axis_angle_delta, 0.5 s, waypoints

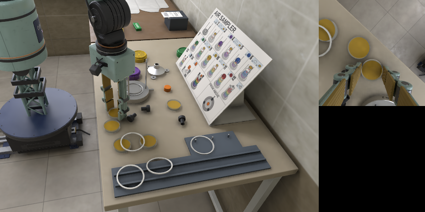R 469 -697 29, 0 0 -100, -57 82 0, 54. Base. Camera 430 -1359 632, 22 72 -66, 97 -23 7

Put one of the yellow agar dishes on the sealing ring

position: 1.4 1.9 16.5; rotation: -0.02 0.00 -1.00 6.1; gripper: 5.1
base: 0.0 0.0 0.0
